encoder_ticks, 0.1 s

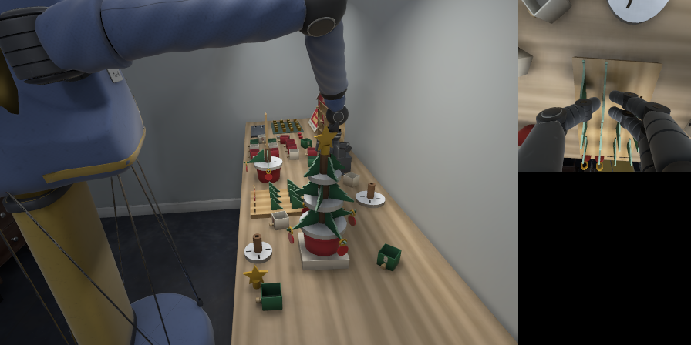R joints 97 14 -127 83 -57 21 -99, 796 -41 81, -18 4 -98, -21 -98 0, 13, tips 0 -19 176, 15 17 178, -15 18 178. Torso joints 793. Base. Camera 356 -969 611, 18 88 -43, 97 -23 -6
3155,2207,601,2990,1400,2290,926,13,0,-19,176,15,17,178,-15,18,178,793,0,0,2048

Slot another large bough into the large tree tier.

3137,2203,597,2979,1409,2277,924,13,0,-19,176,15,17,178,-15,18,178,793,0,0,2048
